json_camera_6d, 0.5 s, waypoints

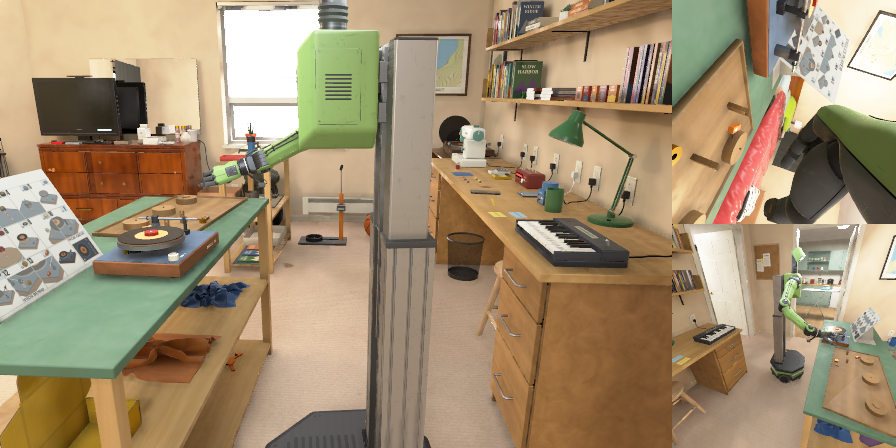R -470 -145 1691, -84 22 50, -45 24 -86, 22, tips 15 21 124, 15 72 125, 6 44 74, -10 40 66. Base. Camera 475, 0 -96 -27
{"arm": {"position": [-0.470, -0.145, 1.691], "rotation": [0.309, 0.945, 0.104, -0.454, 0.243, -0.857], "gripper": 0.022, "thumb": [0.015, 0.021, 0.124], "index": [0.015, 0.072, 0.125], "middle": [0.006, 0.044, 0.074], "ring": [-0.010, 0.040, 0.066]}, "base": [0.000, 0.000, 0.000]}

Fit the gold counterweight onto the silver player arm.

{"arm": {"position": [-0.471, -0.125, 1.697], "rotation": [0.314, 0.943, 0.105, -0.447, 0.245, -0.861], "gripper": 0.022, "thumb": [0.015, 0.021, 0.124], "index": [0.015, 0.073, 0.125], "middle": [0.006, 0.044, 0.074], "ring": [-0.010, 0.040, 0.066]}, "base": [0.000, 0.000, -0.001]}
